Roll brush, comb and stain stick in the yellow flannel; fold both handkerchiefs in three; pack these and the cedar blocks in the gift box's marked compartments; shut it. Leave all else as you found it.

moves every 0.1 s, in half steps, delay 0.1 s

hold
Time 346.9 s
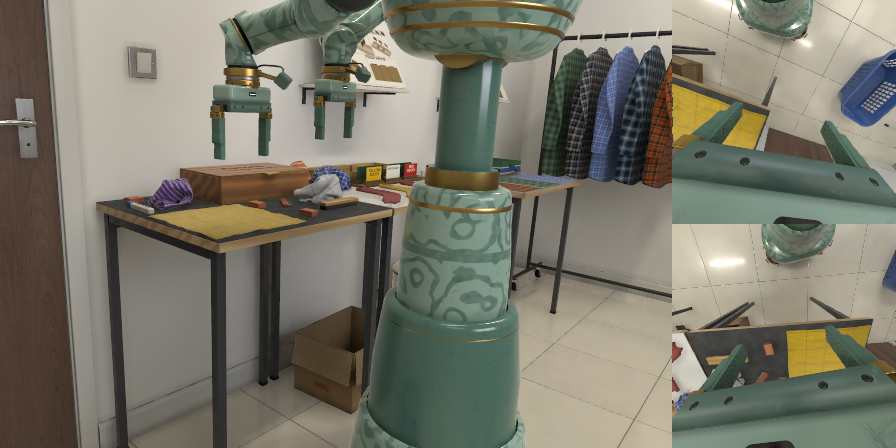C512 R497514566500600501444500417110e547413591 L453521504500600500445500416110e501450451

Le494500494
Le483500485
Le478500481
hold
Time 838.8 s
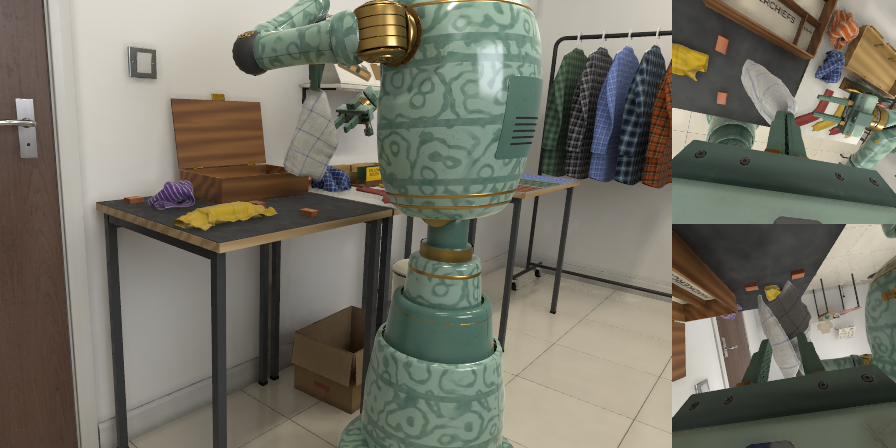C512 R500514662450544425583500445036e593505676 L483483634503594534552470580002e450467561

R466528484494524506500 L500474500e503486505
R468526483493524507500 L500474500
R471522480493520507500 L502478499
R477518482493516507500e499536465 L502482499
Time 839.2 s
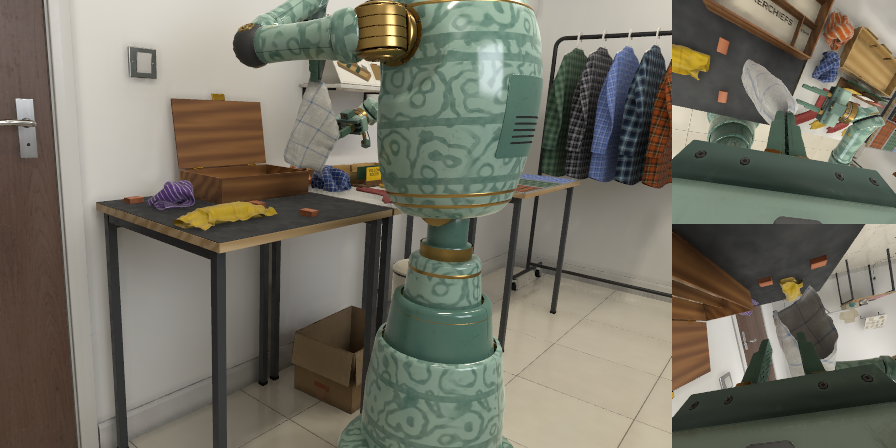C512 R493521659436537433572500430036e594514668 L483477634503594534552470580002e450463562

R483512485494512506500 L500486500
R488506489496508505500 L499490498
R494502494499504503500
hold
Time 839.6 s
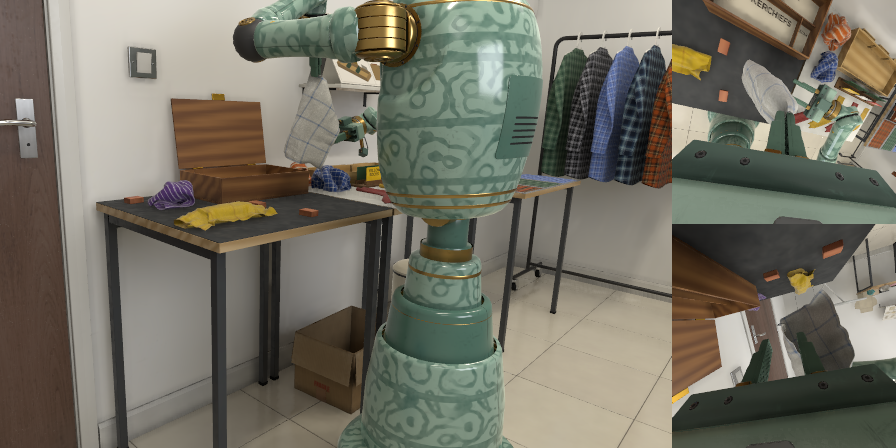C512 R488524655428531438565500424036e594520662 L483474634503594534552470580002e450461562

hold
hold
hold
hold
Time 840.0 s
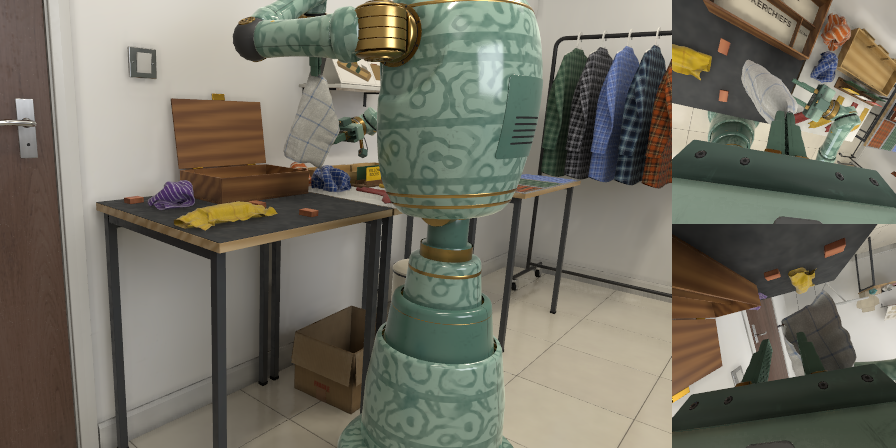C512 R488524655428531439565500424036e594520662 L483474634503594534552470580002e450460562

hold
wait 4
R495502496
R490504492
R484508486
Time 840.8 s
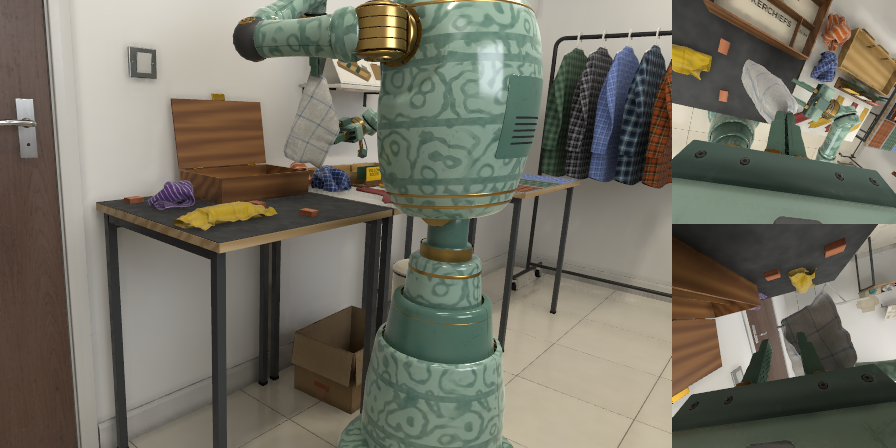C512 R487524655428531439565500424036e594520662 L483474634503594534552470580002e450460562

R482512483
R479510482
R479508482
R482506483
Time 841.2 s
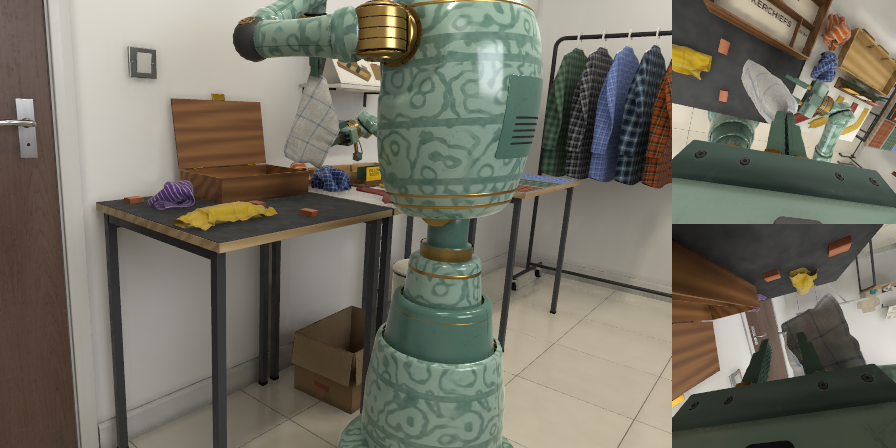C512 R483527651428531438565500424036e590521660 L483474634503594534552470580002e450460562

R485506488
R489504490
R493502493
R495502496
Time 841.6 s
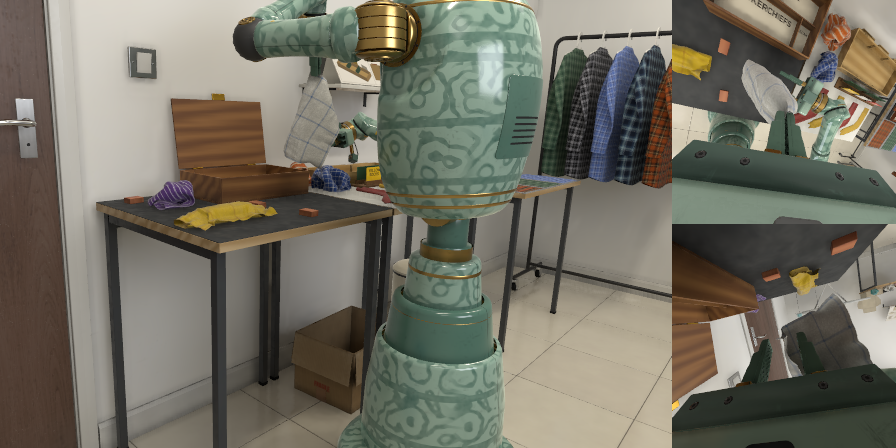C512 R480528648428531438565500424036e588522658 L483474634503594534552470580002e450460562

R499500498
hold
hold
R500500500500500500497
R500500500500500500496
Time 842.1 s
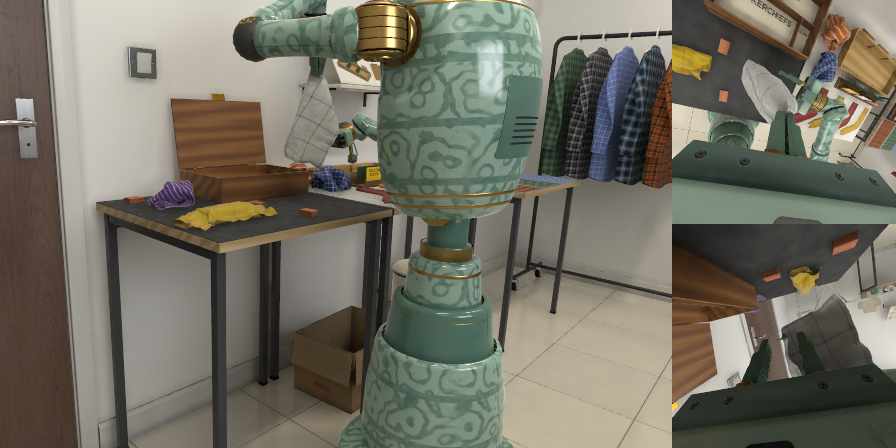C512 R480528648428531439565500424036e587522658 L483474634503594534552470580002e450460562

R502498499
R502498499500500500497
hold
R500498500500500500497
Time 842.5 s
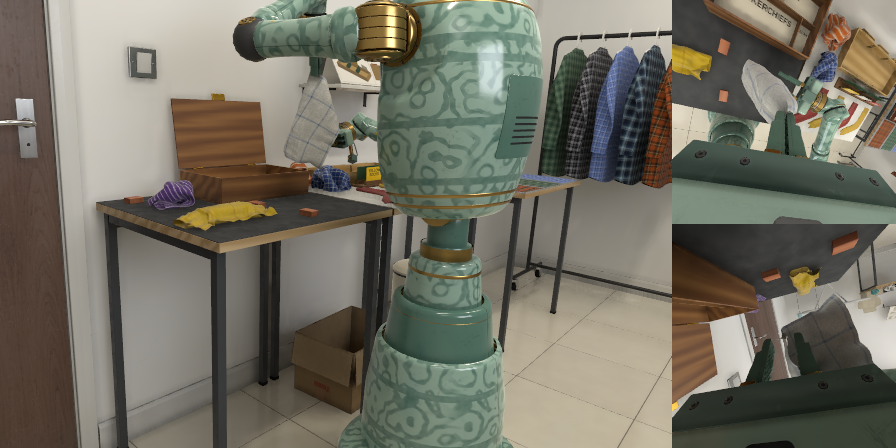C512 R480528648428531439565500424029e587522658 L483474634503594534552470580002e450461562

hold
R502500499500500500497
R502500499
R500498500500500500497
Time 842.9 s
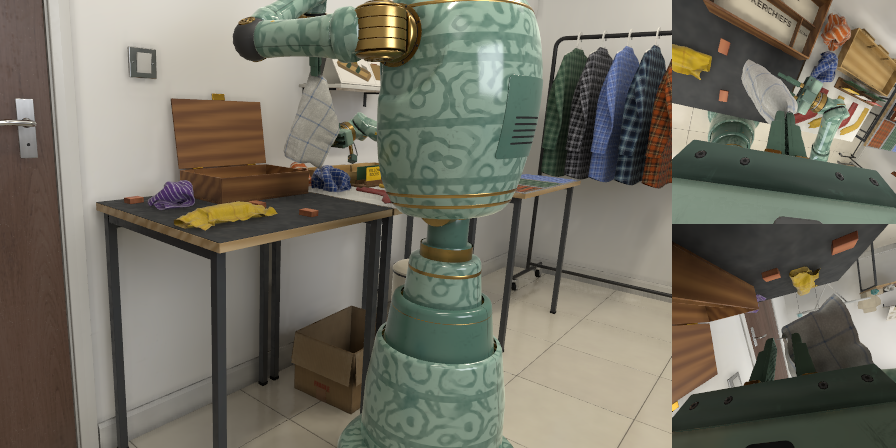C512 R480528648428531438565500424023e587522658 L483474634503594534552470580002e450460562

R500498500
R501500497500500500497
hold
R500498500500500500497
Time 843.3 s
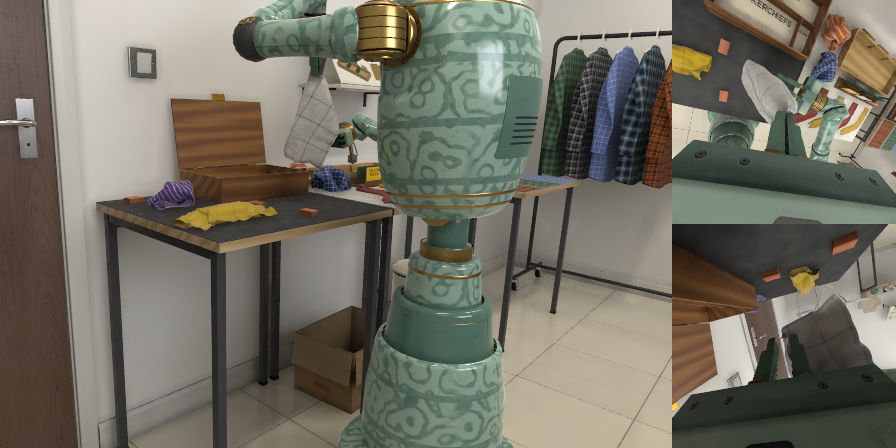C512 R480528648428531438565500424017e587522658 L483474634503594534552470580002e450460562

hold
R500500500500500500497
R502500499
R502500499500500500497
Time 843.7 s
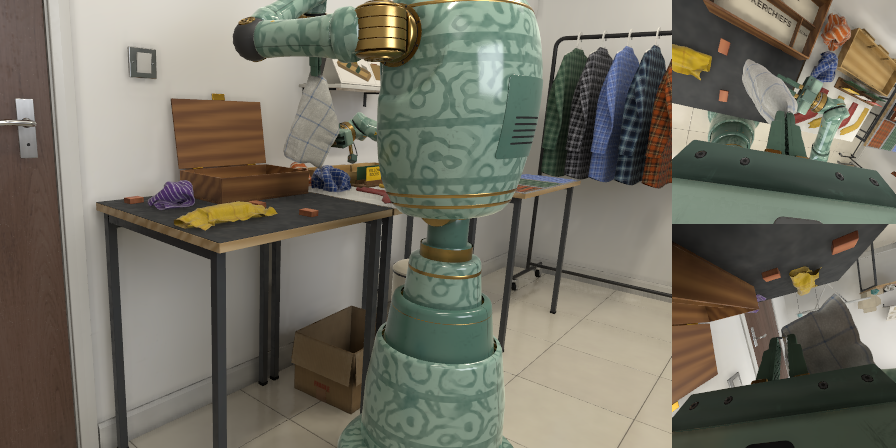C512 R480528648428531438565499424011e587522658 L483474634503594534552470580002e450460562

hold
hold
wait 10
R502498499500500500497
R502498499500500500497
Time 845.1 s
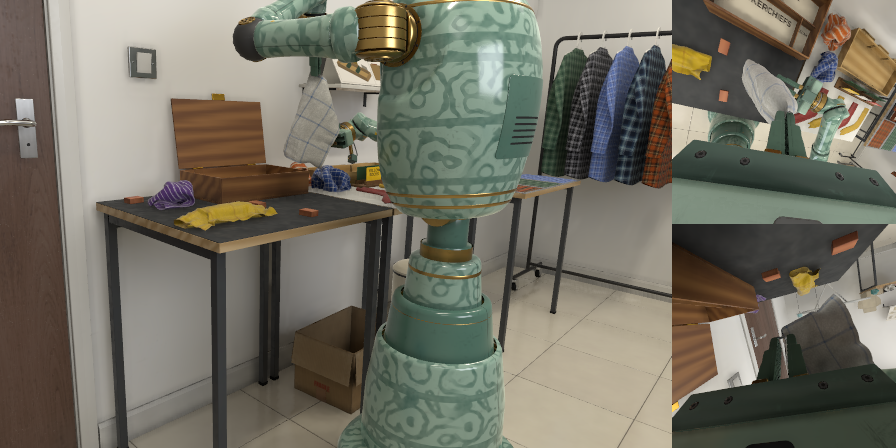C512 R480528648428531438565499424010e587522658 L483474634503594534552470580002e450460562

R500498500500500500497
hold
R499500498501500502497
R501500497501500502504
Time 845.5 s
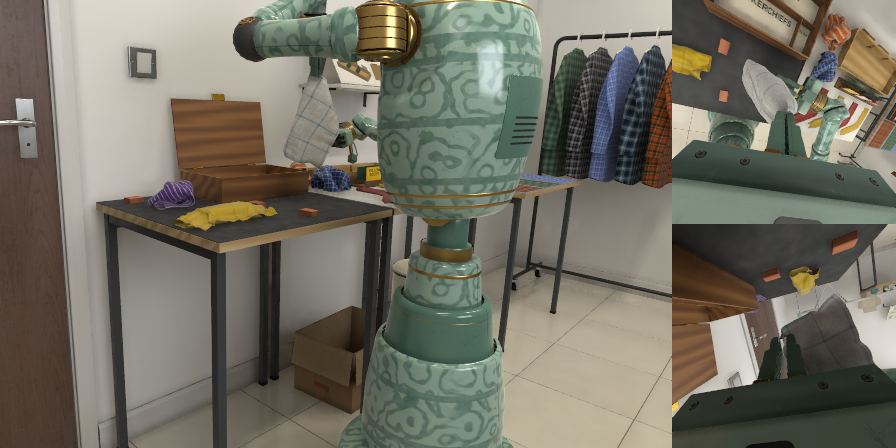C512 R480528648428531438565500424009e587522658 L483474634503594534552470580002e450460562

hold
hold
hold
R508490505505500497500 L498502497502494496500
R515478509509498492500 L495506492502488492500
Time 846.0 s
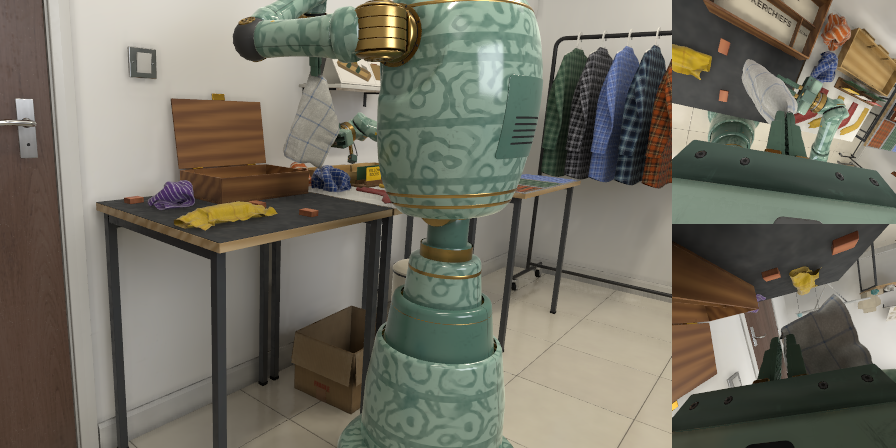C512 R480528648428531439565500424009e587522658 L483474634503594534552470580002e450460562

R525468513514496489500 L490512485502482485500
R530460514520494487500 L488516481503476482500
R532456517522494486500 L486518478503474479500
R533456519521494484500 L486518478503474479500
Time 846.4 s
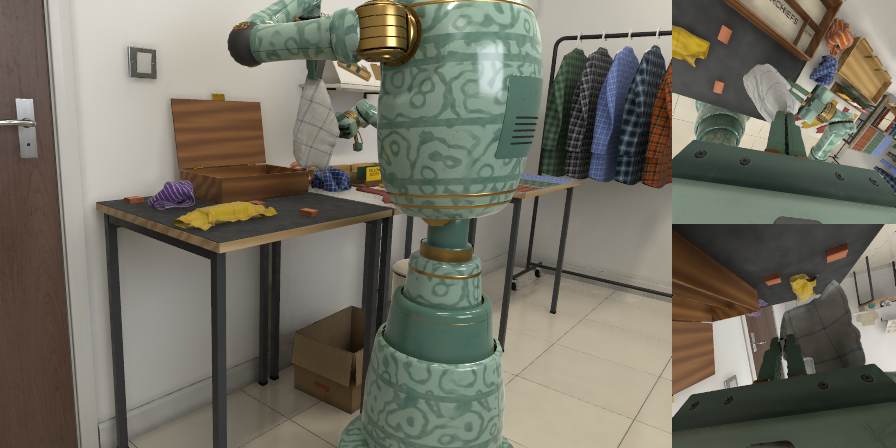C512 R484522651432543441566504425009e590516665 L481477631508593536537463585002e448464557

R533454515521494484500 L487522480502474480500
R532452513523494483500 L488524481502474480500
R528452511525498484500 L490524485503476479500
R525452506526500486500e492448533 L493524485501478476500
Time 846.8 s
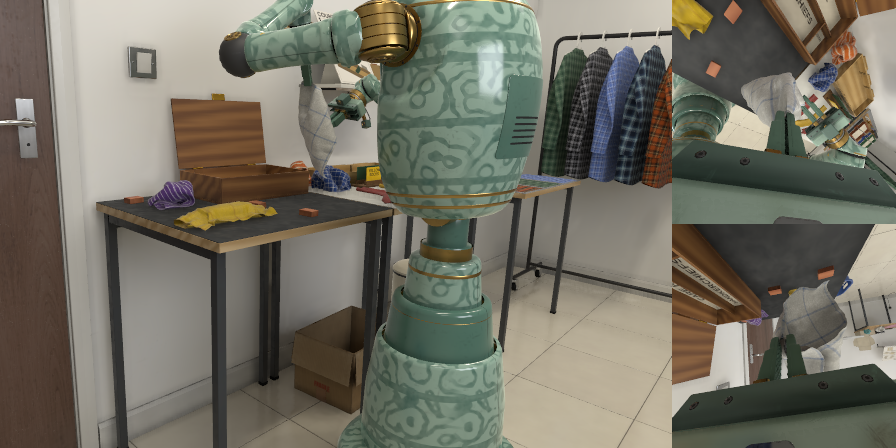C512 R491512655440560448570508429009e592505676 L478482627515590541513457589002e445471549

R522450501526502486500e488448529 L494524487500480474500
R519450497528504485500 L495526489500480474500e502544470
R517452494528506485500 L496528490501480476500e505546471
R515454493528506485500 L495528492501478476500
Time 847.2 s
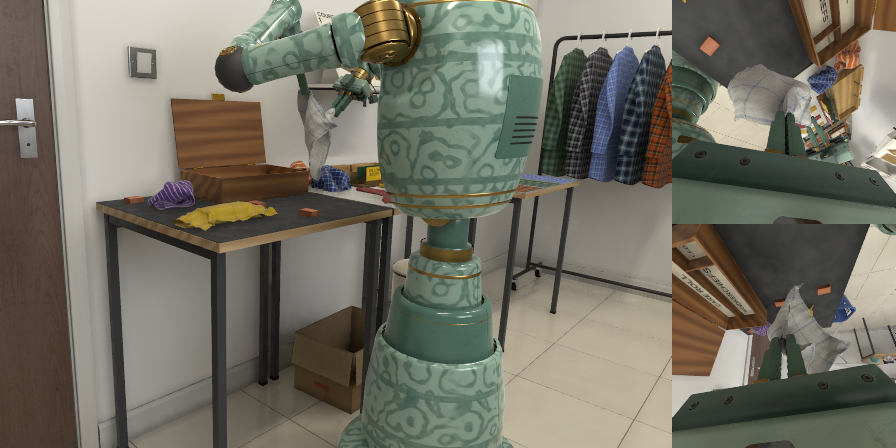C512 R496501656447576463570515430009e589493683 L477488624525586545490456589002e445480542

R513454494528506485500 L496528490502480473500
R513454494529504486500 L495530489502480473500
R512454493529504486500 L494530490500480474500
R510452489528506485500 L495528492500480474500
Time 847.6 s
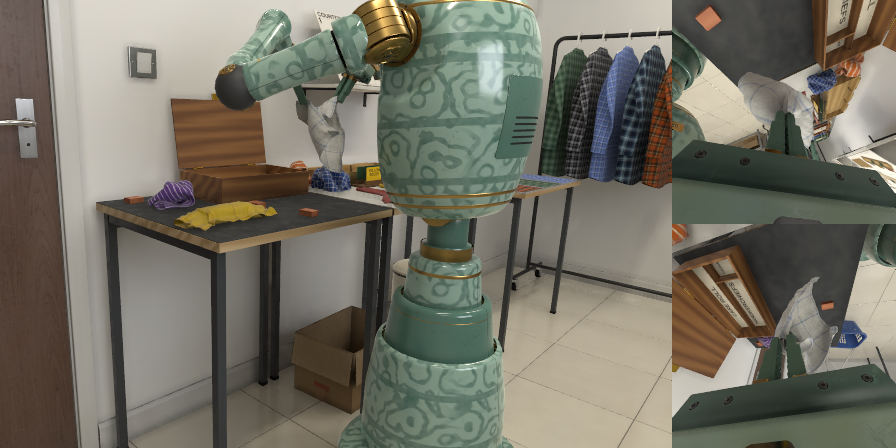C512 R499490655454588484569523431009e583477688 L476494622534579551468459585002e446489534

R507458489524506485500 L496526493501482478500
R505468492519504488500 L496522493500484481500
R504476495516502492500 L500516496500488486500
R502482496511502495500 L501510497501492490500
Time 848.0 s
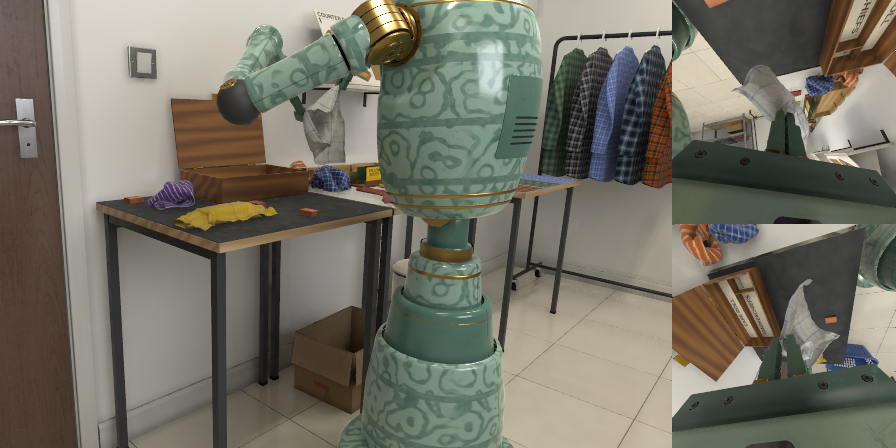C512 R501481652463593503569529433009e576461688 L474500621540573556450466580002e449496527

R502490496505502497500 L499504498
hold
hold
L502500499
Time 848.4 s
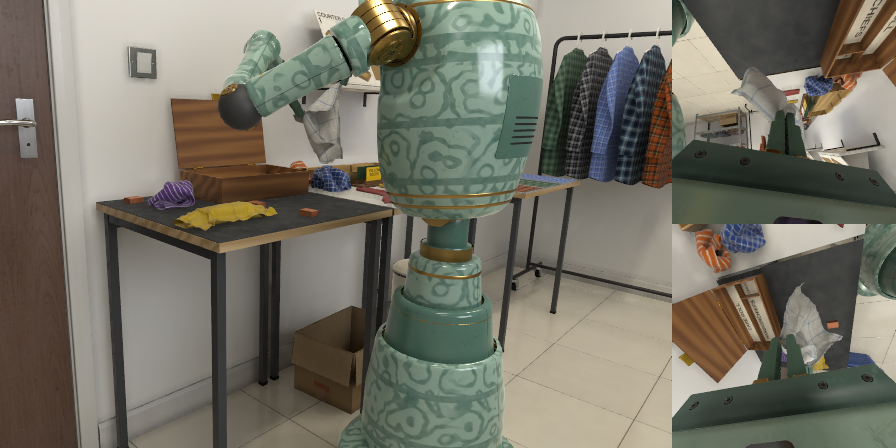C512 R501479652466594508569531434009e574456687 L474502620541570558445468578002e450498525

hold
hold
hold
L499500498501500497538
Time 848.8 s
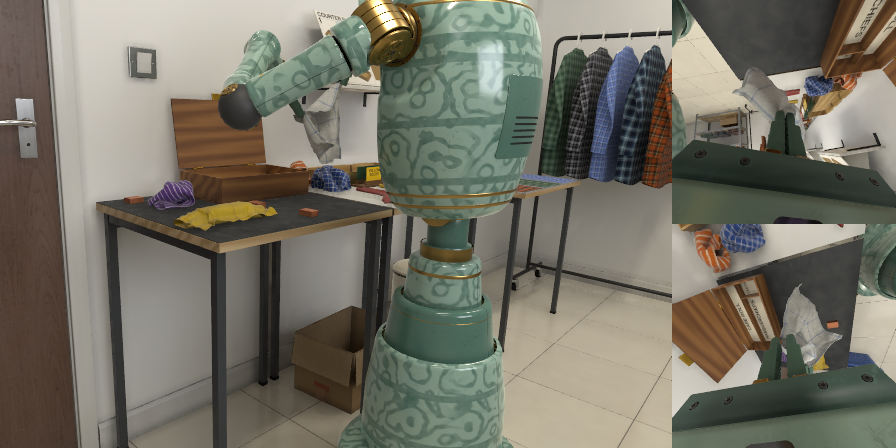C512 R501479652466594508569531434009e574456687 L474502620541571558445468578002e450498525

L497506495501498494500
L494514490501496490500
L495524492502496485500
L498532497501494478500e523534483
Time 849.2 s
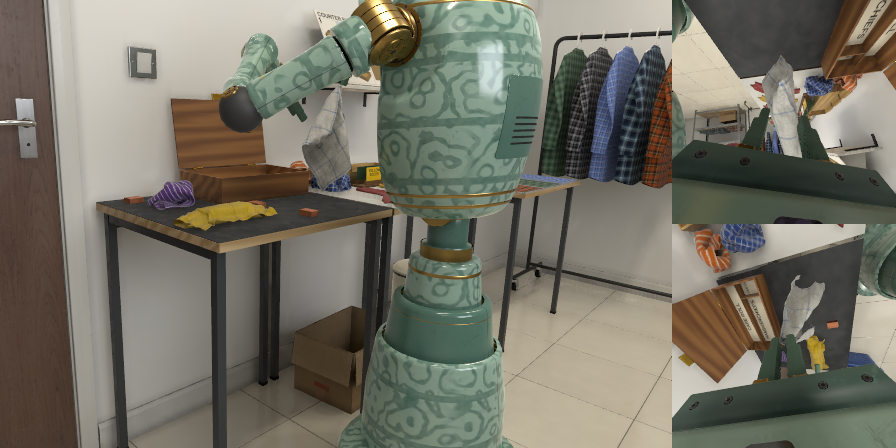C512 R501479652466594508569531434009e574456687 L473503619543568559443471577040e451499523

L500540500498492475500
L504544502499490472500
L505544504499488472500
L505544504497490473500
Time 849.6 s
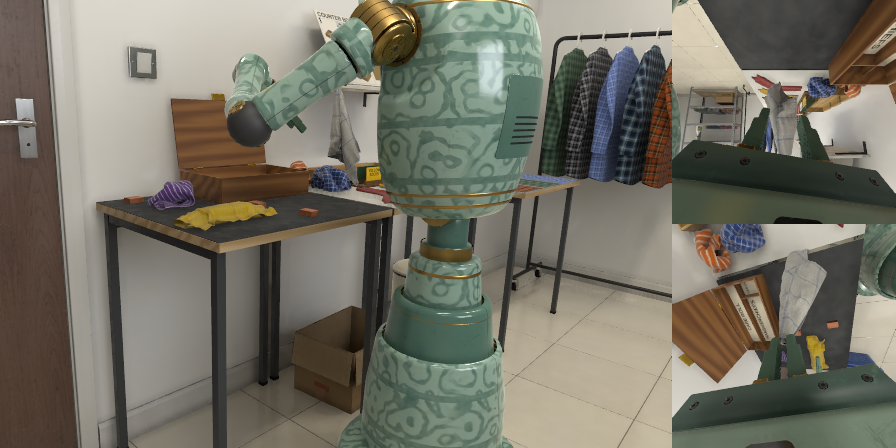C512 R501479652466594508569531434009e574456687 L473512619552559561434482573040e456507519

L505540504498492475500
L504532502499492479500
L503524501498494485500
L503516501498496489500
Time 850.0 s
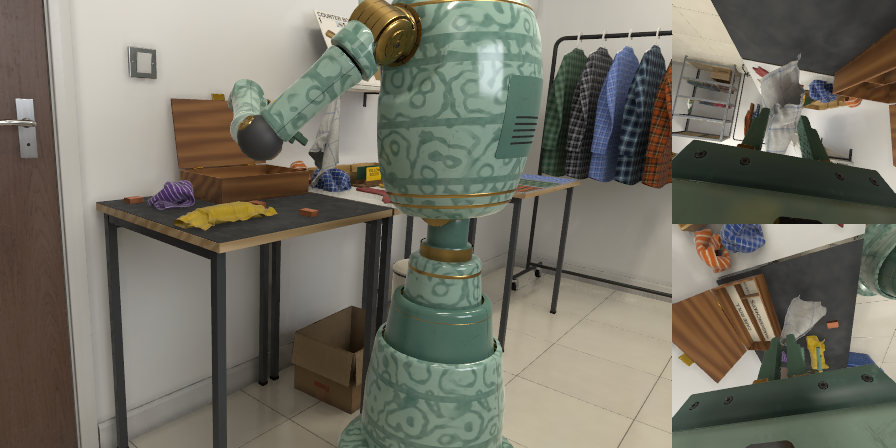C512 R501479652466594508569531434009e574456687 L474521620558550565427496568040e461513517

L503508501
L500502500502498499500
hold
L502498499500500500500
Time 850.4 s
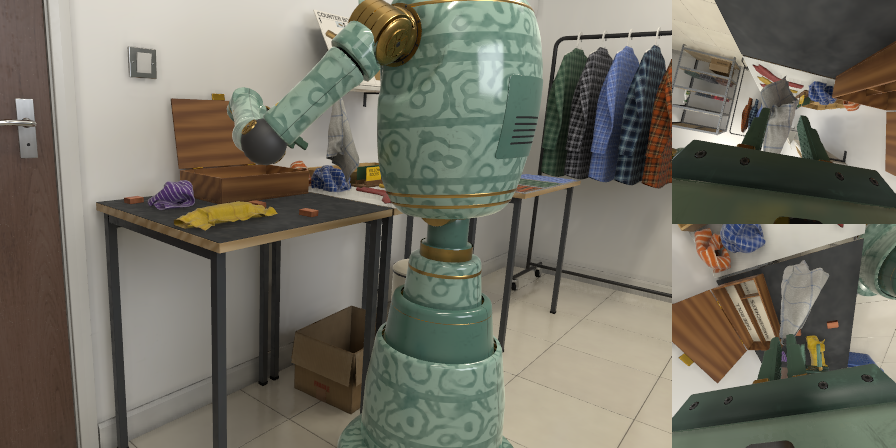C512 R501479652466594508569531434009e574456687 L474523620559547566425500567040e463514517

hold
hold
hold
hold
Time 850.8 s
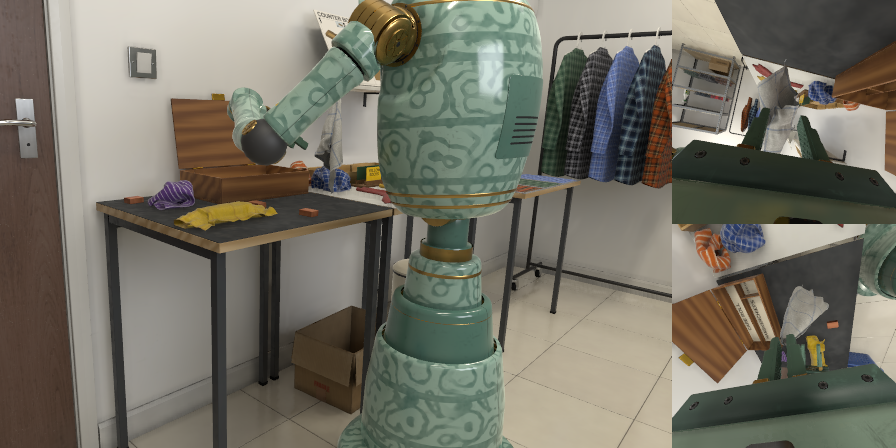C512 R501479652466594508569531434009e574456687 L474523620559547566425500567040e463514517

hold
hold
hold
hold
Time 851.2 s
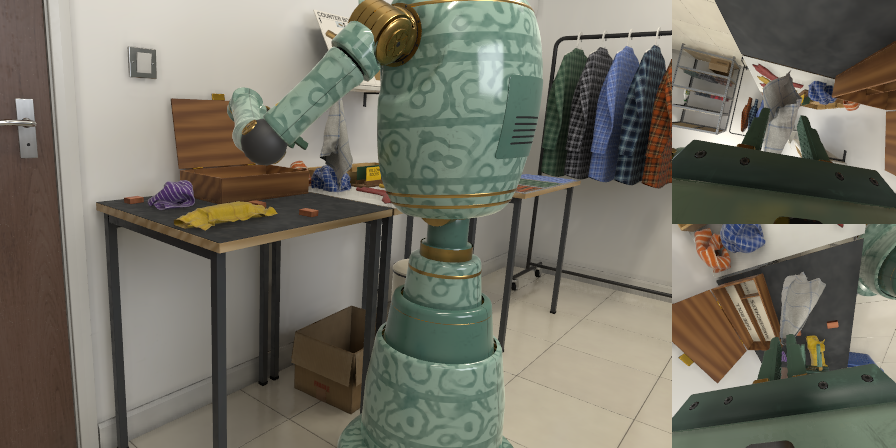C512 R501479652466594508569531434009e574456687 L474523620559547566425500567040e463514517

hold
hold
hold
hold
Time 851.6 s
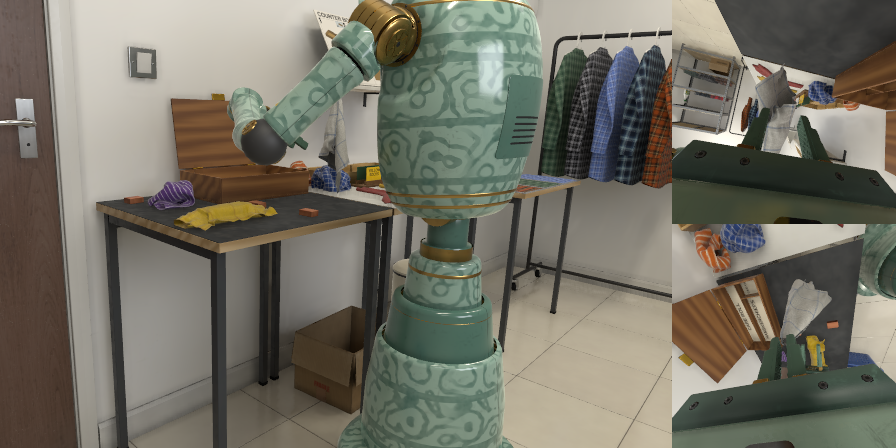C512 R501479652466594508569531434009e574456687 L474523620559547566425500567040e463514517

hold
hold
hold
hold
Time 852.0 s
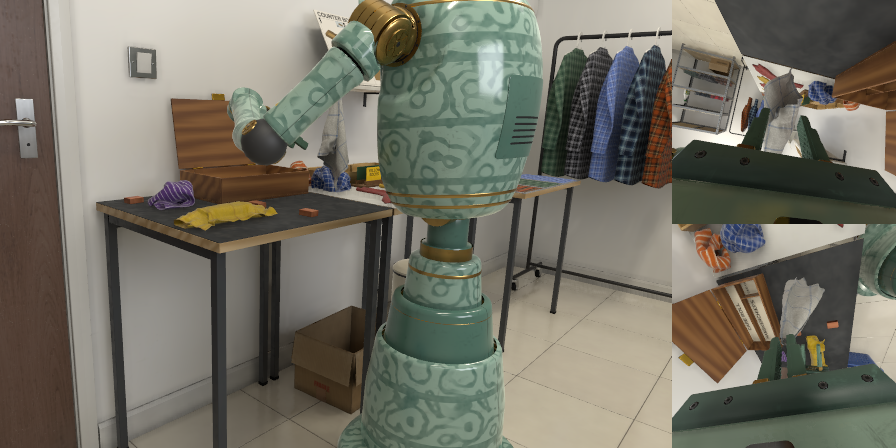C512 R501479652466594508569531434009e574456687 L474523620559547566425500567040e463514517

hold
hold
hold
hold
